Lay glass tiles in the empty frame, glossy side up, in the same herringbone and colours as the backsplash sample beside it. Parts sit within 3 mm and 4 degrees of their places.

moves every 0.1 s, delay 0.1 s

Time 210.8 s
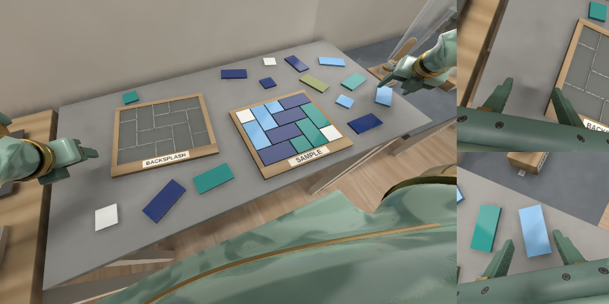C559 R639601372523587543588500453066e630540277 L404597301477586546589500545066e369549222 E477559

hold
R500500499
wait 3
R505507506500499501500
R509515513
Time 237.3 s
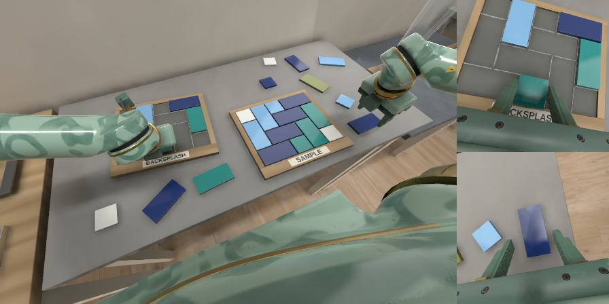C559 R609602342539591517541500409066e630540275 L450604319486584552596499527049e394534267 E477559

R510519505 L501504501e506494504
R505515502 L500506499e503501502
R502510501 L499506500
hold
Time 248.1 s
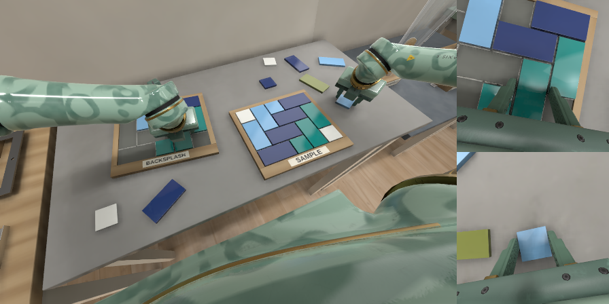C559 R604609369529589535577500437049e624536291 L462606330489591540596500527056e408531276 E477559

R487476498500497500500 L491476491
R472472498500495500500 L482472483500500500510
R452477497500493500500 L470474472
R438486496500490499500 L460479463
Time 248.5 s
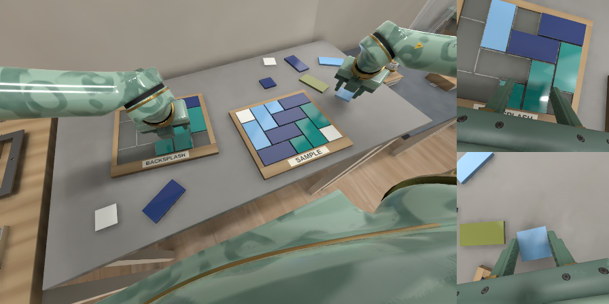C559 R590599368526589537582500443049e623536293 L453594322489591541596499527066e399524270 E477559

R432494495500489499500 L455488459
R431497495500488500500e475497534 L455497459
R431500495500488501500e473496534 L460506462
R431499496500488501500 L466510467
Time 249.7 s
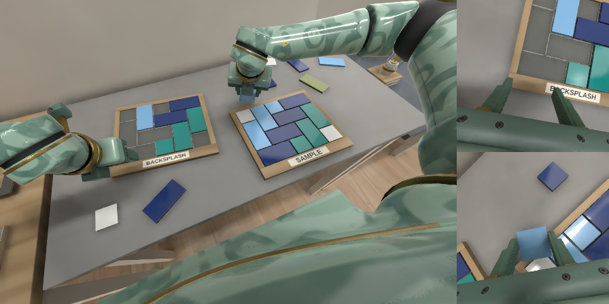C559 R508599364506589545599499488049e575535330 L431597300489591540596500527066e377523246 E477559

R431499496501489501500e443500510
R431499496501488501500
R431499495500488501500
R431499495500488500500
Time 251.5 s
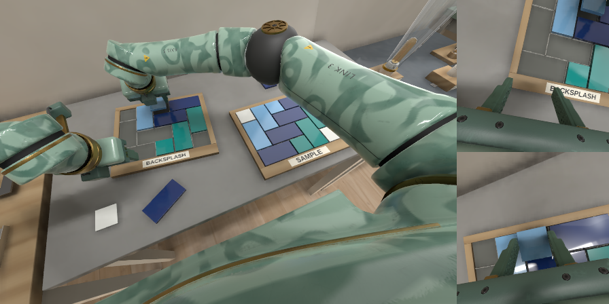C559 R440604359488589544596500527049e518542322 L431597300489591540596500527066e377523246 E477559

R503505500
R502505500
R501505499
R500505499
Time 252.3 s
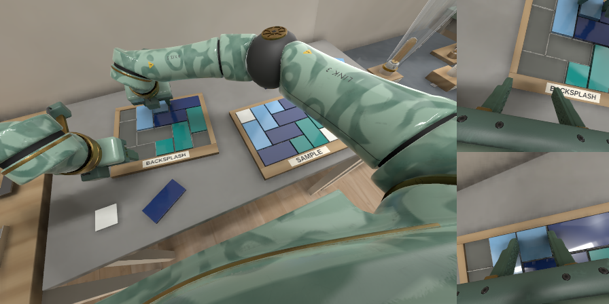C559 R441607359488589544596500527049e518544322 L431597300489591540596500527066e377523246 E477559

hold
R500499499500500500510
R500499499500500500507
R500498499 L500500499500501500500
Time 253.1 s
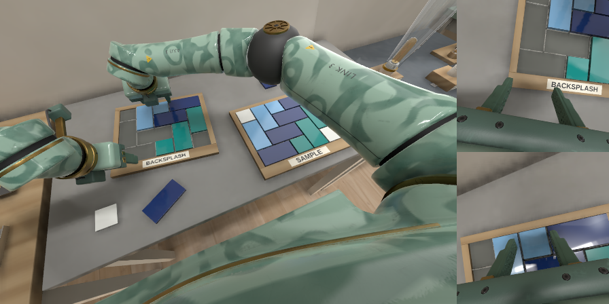C559 R445600359488589544597500525057e520541324 L431597297498591542600500505066e374524240 E477559

R550479502501506500540 L502502483499532500500
R564489502501507500540 L502502483499532500500e489497471
R572496502500508500500 L501502482499532500500e492497473
R573499502500509500500 L501502482499532500500e493498475
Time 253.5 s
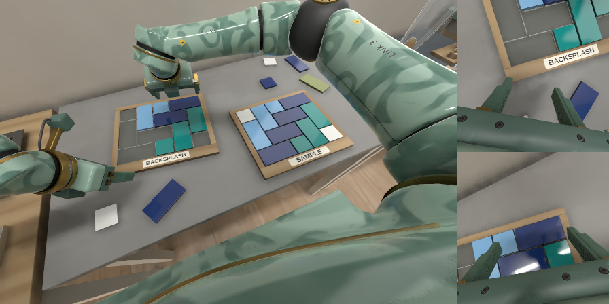C559 R466596360492588546599500517110e542535331 L431598291514591538594500465066e369523228 E477559

R573500502500509500500 L500503481500532500500
R573501502501509499500 L500503481500531501500e495506480
R573500502501509499500 L501502483499528501500
R573500502500509499500 L501502486499525501500
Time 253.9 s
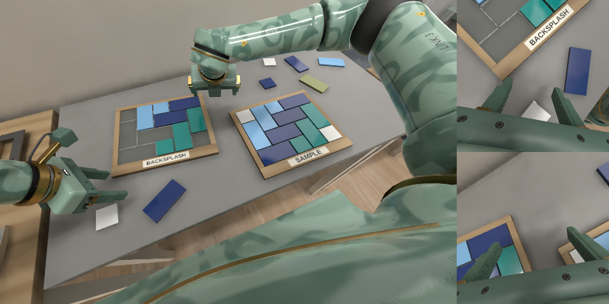C559 R496596361497587548600500505110e568533331 L431600283528592528571500429066e367525220 E477559

R573500502500509500500 L500501490500518500500
R573501502501509500500 L500501494500511500500
R573500502501509499500 L500500497
R573500502501509499500
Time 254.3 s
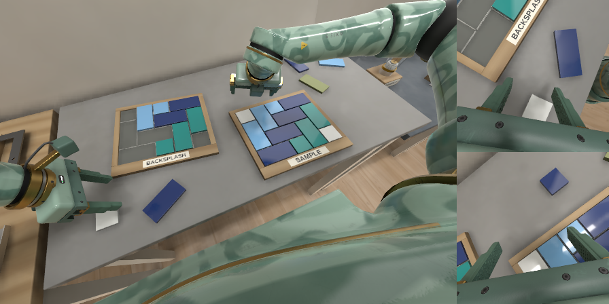C559 R525596362503587549600501493110e593534323 L431601281533592522556500417066e367525219 E477559

R572500502501509499500
R572500501501509499500 L500500499
R572500502500509499500
R571500502501509500500
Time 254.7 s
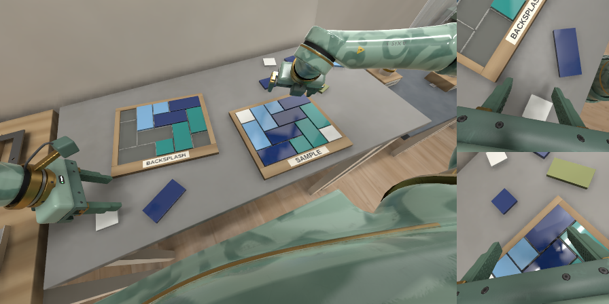C559 R555596363510586549598500481110e614535306 L431601280533592522557500417066e367525218 E477559

R571500502501509500500
R571500502501509499500
R571499502501509499500e521503457
R571499502501508499500e517505459
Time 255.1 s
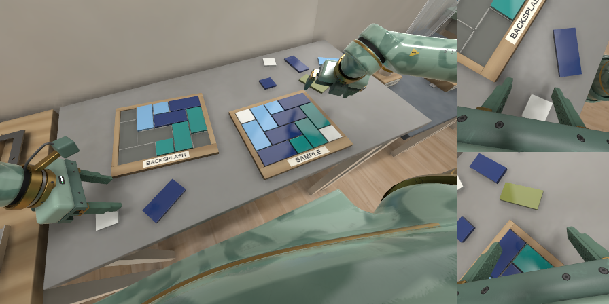C559 R588596364517586549594500467110e626535287 L431600280533592522557500418066e367525218 E477559

R571501502501508499500e515505464
R569503502501509499500e511503470
R563507502501508500500e507503478
R554510502501507500500e504503485
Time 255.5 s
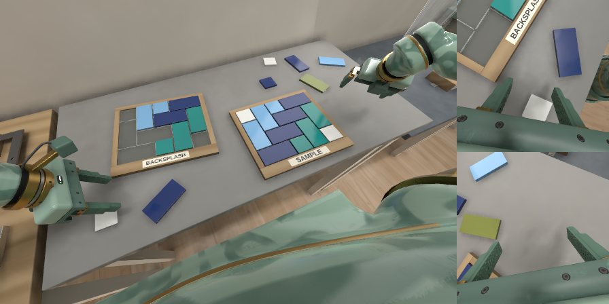C559 R616598365522585547590500457110e631537274 L431600280532592522557500418066e367525218 E477559

R538510501501505499500
R522508500
R510504500
R503501500500501500500
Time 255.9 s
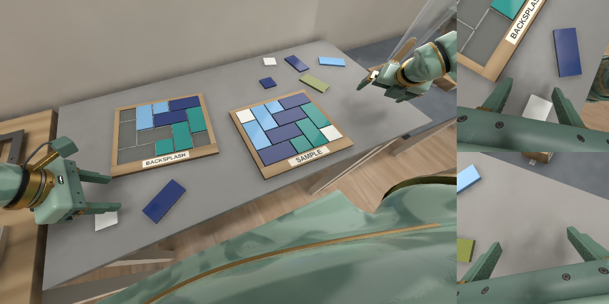C559 R624600365525585547589500454110e631538272 L431600280532592522557500418066e367525218 E477559

hold
R499499500
hold
hold
B500498502
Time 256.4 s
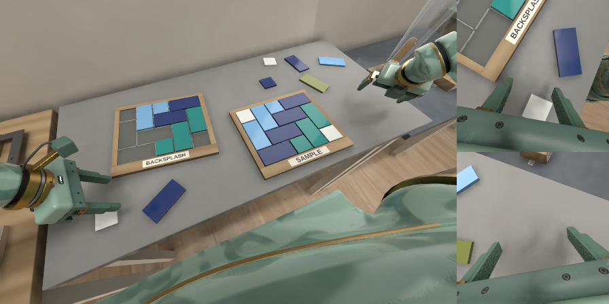C559 R624600365525585547588500453110e631537272 L431600280532592522557500418066e367525218 E477559

B500491509
B500481519
B500470530
B500461538
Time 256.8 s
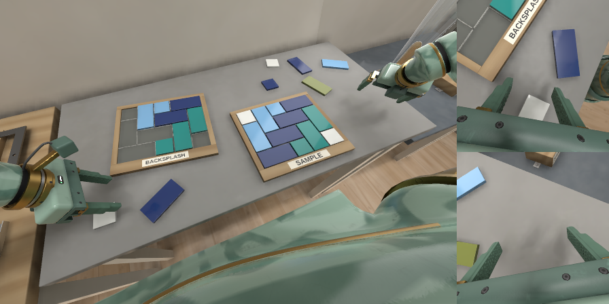C559 R624600365525585547588500453110e631537269 L431600280533592522557500418066e365525220 E477559

B500455545
B500451549
B501449552
B501449552
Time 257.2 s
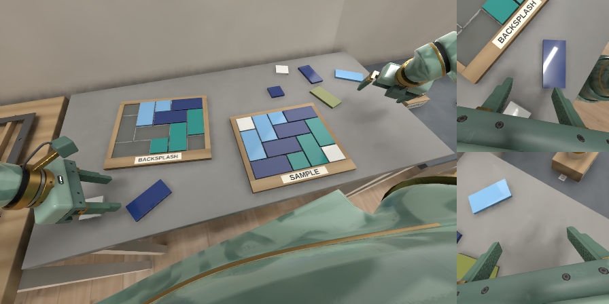C559 R624600365525585547588500453110e631537272 L431600280533592522557500418066e367525218 E477559

B501451549
B500456544
B500463537
B500471529
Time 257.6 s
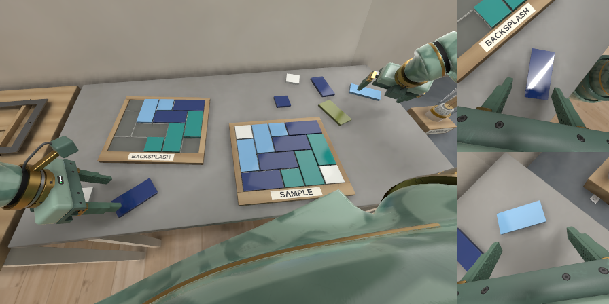C559 R624601365525585547588500453110e631537272 L431600280532592522557500418066e366525218 E477559

B500480519
B500491509
hold
hold
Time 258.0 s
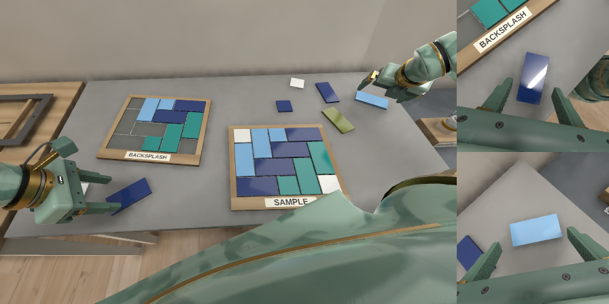C559 R624600365525585547588500453110e631537272 L431600280532592522557500418066e367525218 E477559

hold
hold
R507508508
R511515515
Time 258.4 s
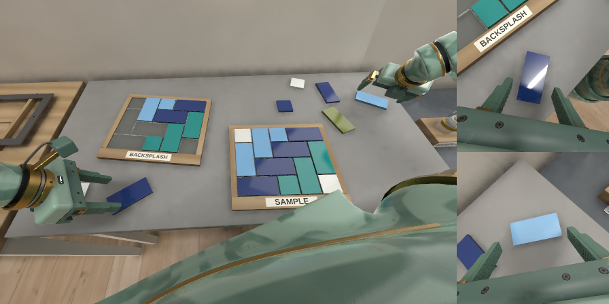C559 R626602367525585547588500453110e631537273 L431600280532592522557500418066e367525218 E477559

R511520516
R509519511500499500500
R506515505
R502510501500500500489
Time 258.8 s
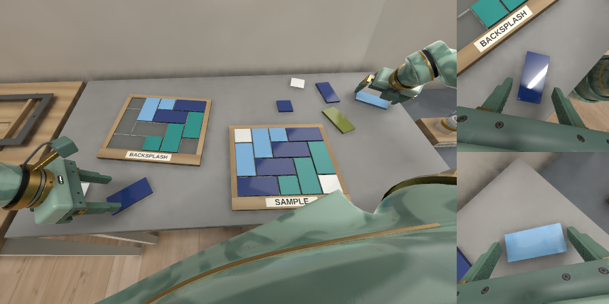C559 R629610371524585547589500454110e629537279 L431600280532592522557500418066e367525218 E477559

R500505500
hold
hold
R500500500
R500493500
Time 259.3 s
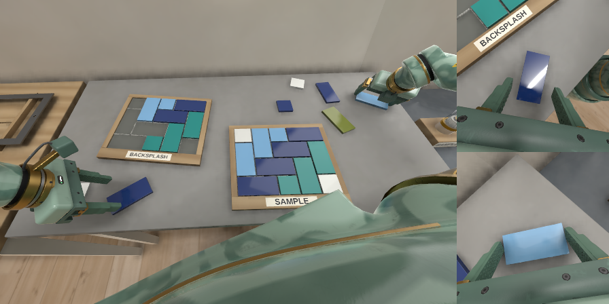C559 R629610371525585547589500454104e629537280 L431600280532592522557500418066e367525218 E477559

R498485500500499500500
R486476498500496500500
R471472495500492500500
R451477494501487500500
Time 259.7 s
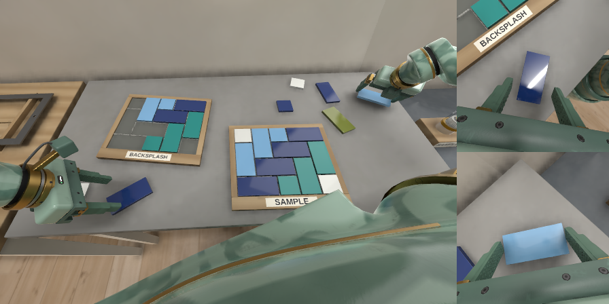C559 R623602371522585548591500459104e630537277 L431600280532592522557500418066e367525218 E477559

R437486493500484500500
R430494491500482500500e497501509
R428498491500481500500e495501513
R427499491500480500500e492500519
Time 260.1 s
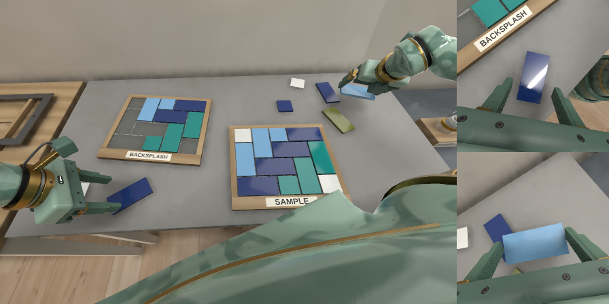C559 R596598367510585552598500482104e629536279 L431600280532592522557500418066e367525218 E477559

R428499491500480501500e491498523
R428500490500481501500
R428500490500481500500
R428500490500481500500
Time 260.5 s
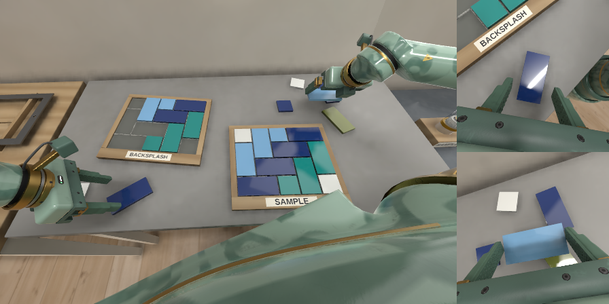C559 R566599364495585553600500509104e624536291 L431600280532592522557500418066e367525218 E477559

R429499491500480500500
R429499490500481501500e471496540
R429499490500481501500
R429499490500481500500
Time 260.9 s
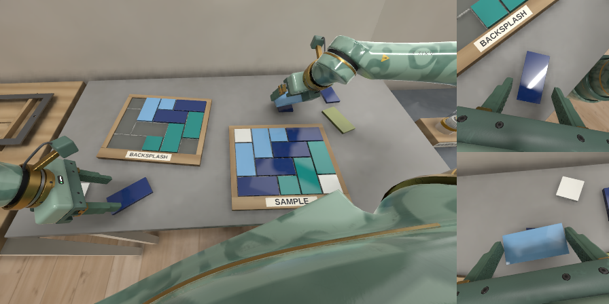C559 R540599361483585550594500533104e613535307 L431600280532592522557500418066e367525218 E477559

R429499490500481500500
R430499490500481500500e455498535
R430499491500480501500e453497531
R430499490500481501500e449498528
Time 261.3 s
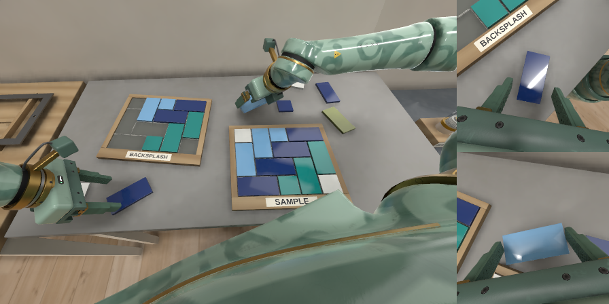C559 R511599357470585543582499557104e594534322 L431600280532592522557500418066e367525218 E477559

R429498490500481501500e448500524
R429498491500481500500e446501520
R430499491500481500500e444502516
R430499490500481501500e443503511
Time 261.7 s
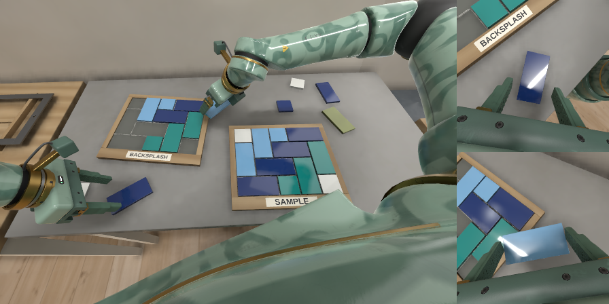C559 R478599352459585532561500579104e571534331 L431600280532592522557500418066e367525218 E477559

R429498491501481501500e442504507
R429497491501481501500e440504502
R430499491500481501500
R430499491500481501500
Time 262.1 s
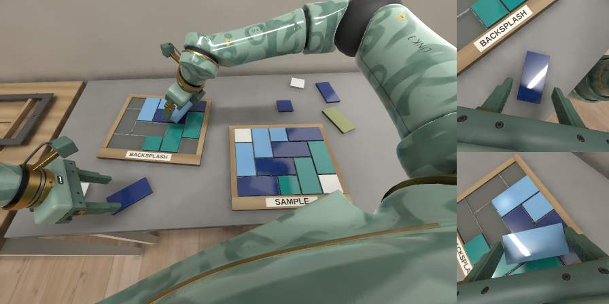C559 R449599348451585519537500593104e546536332 L431600280532592522557500418066e367525218 E477559

R431502491501482501500
R437505493501484501500
R447509494501486501500
R463509496501490501500
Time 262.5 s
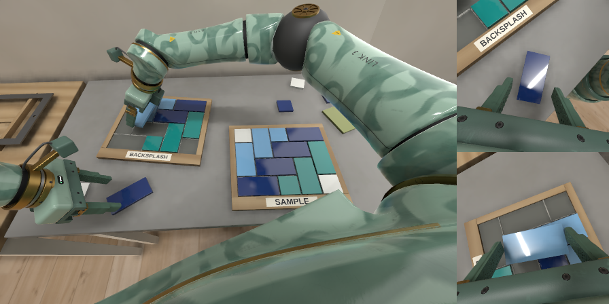C559 R425601344448585508516501599104e521542324 L431600280532592522557500418066e367525218 E477559

R478507498501494501500
R491504501
hold
R500499501500500500500
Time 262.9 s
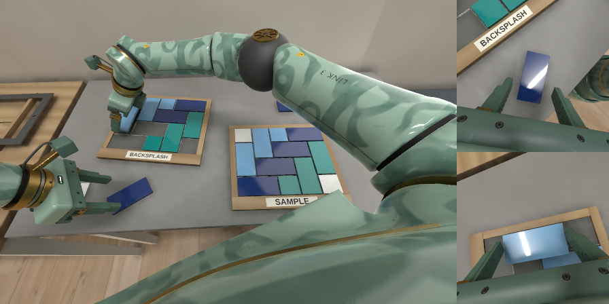C559 R416604343447585504508500600104e514544320 L431600280532592522557500418066e367525218 E477559

hold
hold
R500502501 L507507504
R499505502 L514515508
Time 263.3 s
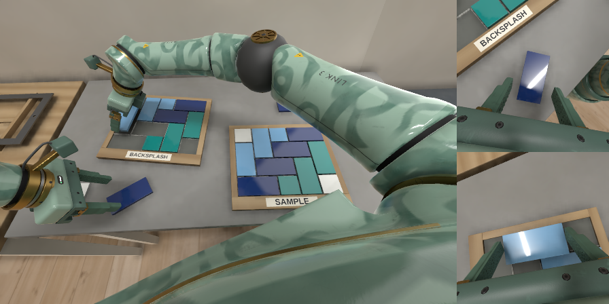C559 R416604344447585504508500600104e513544320 L432601281532592522557500418066e367525220 E477559

R499507502 L515519508
R500506502 L511519505
R500506500 L506515502
R500505499 L503509500
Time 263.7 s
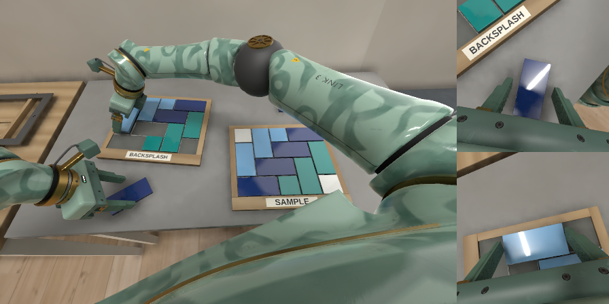C559 R416607344447585504508500600104e512546318 L436609283532592522557500418066e369529228 E477559

R500503499 L501504500
hold
hold
hold
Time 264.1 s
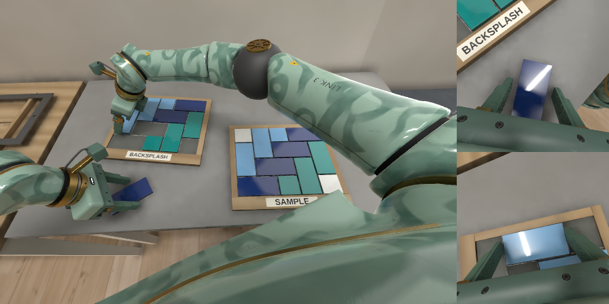C559 R416608344447585504508500600104e512547318 L437610283532592522557500418066e369530228 E477559

R500500500500499500510 L500499500500500500479
hold
hold
hold
R501495499 L500496499
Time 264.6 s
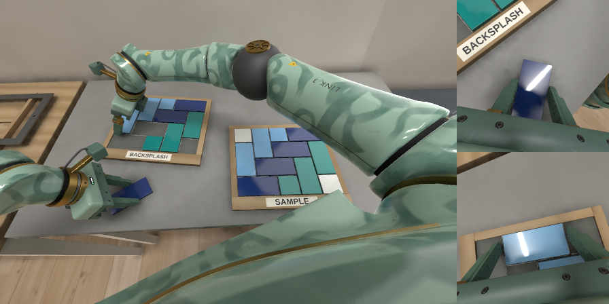C559 R416608344447585504507500600110e512547318 L437610284533592522557500418049e369529228 E477559

R501488499 L500488499
R508479502500503500500 L500479502500496501500
R520473506500507500500 L499473505500490501500
R538475511500513500460 L497476511500483500500e501487499
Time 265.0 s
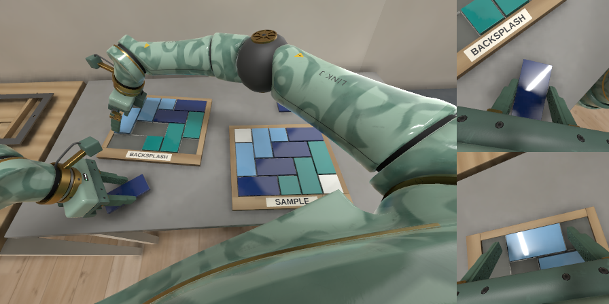C559 R419601345448585506512500599110e517542322 L436603285530592524562500421050e369526227 E477559

R555483515500519500460 L495485516500475500500
R566492519500522500464 L494494519500469500500
R569497520499523501500 L493497520500467500500
R569500520499524500500 L493499520500467500500
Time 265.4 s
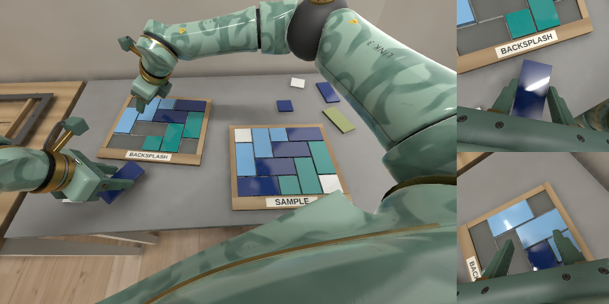C559 R444596352451584521540500592066e541534331 L433599292519592534588500452050e370525230 E477559

R569500519500524500500 L493500519500467500500
R570500520500524500500 L492499519501467500500
R570500520500524500500 L492499519501467501500e510499524
R570501520499524499500 L492499518500467501500e514497527
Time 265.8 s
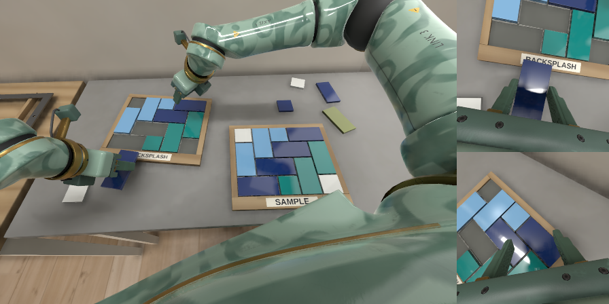C559 R472595361460584537568500573066e564532332 L430599300501592539600500497050e373526239 E477559

R570501520499524499500 L492499518500467500500e513498525
R570500520500524499500 L493499518500467500500
R570501520500525499500 L493500517500468500500
R570500520500525500500e540497484 L493498517500468500500
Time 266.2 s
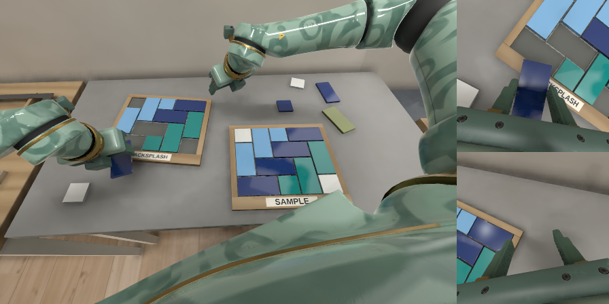C559 R500596369475584548589501546066e583531327 L427599308483592535590500543050e379526250 E477559

R570500520500524500500 L492499516500467500500
R570500519500524499500 L493499516500467501500
R570501519500524499500 L493499517500468501500
R570501520500524499500 L493499517501468500500
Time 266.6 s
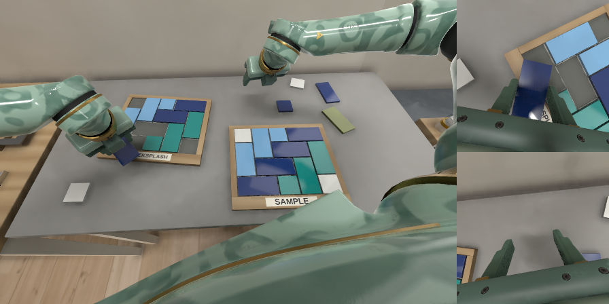C559 R532596378494584554600501509066e598532320 L423599316468592521556501583050e386527259 E477559

R570502519500524499500e525501482 L494499516501468500500
R566505517501523499500e519501485 L495502514500470500500
R558509516501521500500e513503489 L495507513500473500500
R545511512500516500500 L496510510500479500500
